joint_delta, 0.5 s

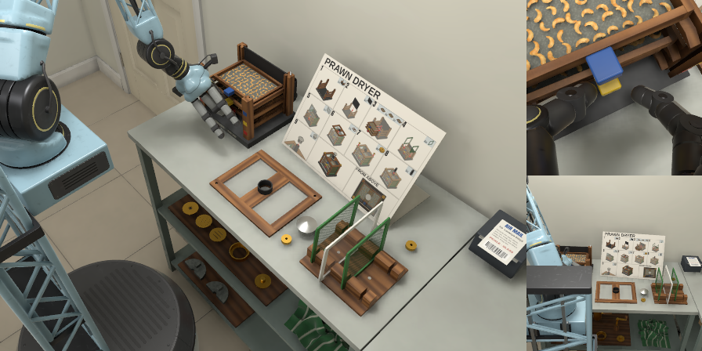R joints -35 43 -24 138 29 -26 112, 610 8 89, 53 -31 -79, -51 -86 0, 38, tips 0 -32 176, 30 125 157, 0 30 178, -30 125 157. Torso joints 589. Camera -138 -921 1066, 47 48 -74, 71 -71 0

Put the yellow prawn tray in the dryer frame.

R500503497489504508495501t500500500i500500500m500500500r500500500
